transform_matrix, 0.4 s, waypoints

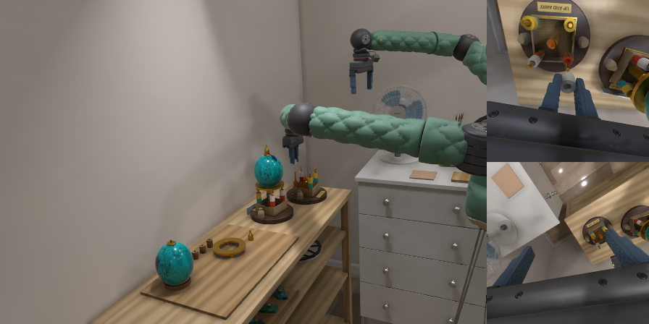R 726 -145 1329, 0 0 -100, 0 100 0, 110. L 968 50 1016, 0 0 -100, -16 99 0, 21. Base. Camera -373 1497 1644, 73 -62 -30, -67 -74 -9
right matrix: -1.000 0.000 -0.002 0.726 0.000 1.000 -0.001 -0.145 0.002 -0.001 -1.000 1.329; gripper: 0.110
left matrix: -0.987 -0.159 0.002 0.968 -0.159 0.987 0.001 0.050 -0.002 0.001 -1.000 1.016; gripper: 0.021
base: 0.000 0.000 0.000

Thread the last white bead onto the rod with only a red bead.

right matrix: -1.000 0.000 -0.001 0.726 0.000 1.000 -0.001 -0.144 0.001 -0.001 -1.000 1.329
left matrix: -0.987 -0.159 -0.003 0.968 -0.159 0.987 -0.001 0.049 0.003 -0.001 -1.000 0.999; gripper: 0.015
base: 0.000 -0.001 0.000
